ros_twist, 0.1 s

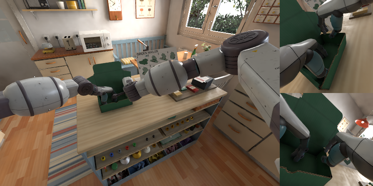R 845 -153 80, 48 -8 -88, 87 -12 48, 21, tips 29 41 152, 29 81 153, 6 84 154. L 806 -21 25, -6 -13 -99, -76 65 -4, 58, tips 21 -20 153, 30 -98 155, 6 -98 155. Base. Head -19 38. Camera 201 -27 552, 75 -26 -61, -33 -95 0

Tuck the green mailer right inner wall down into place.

right_twist: {linear: {x: 0.007, y: 0.006, z: 0.000}, angular: {x: 0.06, y: 0.06, z: -0.02}}
right_gripper: {position: 0.034}
right_thumb: {thumb_x: -0.020, thumb_y: -0.017, thumb_z: 0.006}
right_index: {index_x: 0.008, index_y: 0.015, index_z: 0.007}
right_middle: {middle_x: 0.000, middle_y: 0.000, middle_z: 0.000}
left_twist: {linear: {x: 0.000, y: 0.000, z: 0.000}, angular: {x: 0.00, y: 0.00, z: 0.00}}
left_gripper: {position: 0.068}
left_thumb: {thumb_x: 0.001, thumb_y: 0.010, thumb_z: 0.001}
left_index: {index_x: 0.000, index_y: 0.000, index_z: 0.000}
left_middle: {middle_x: 0.000, middle_y: 0.000, middle_z: 0.000}
cmd_vel: {linear: {x: 0.000, y: 0.000}, angular: {z: 0.00}}
head: {pan: 0.00, tilt: 0.00}
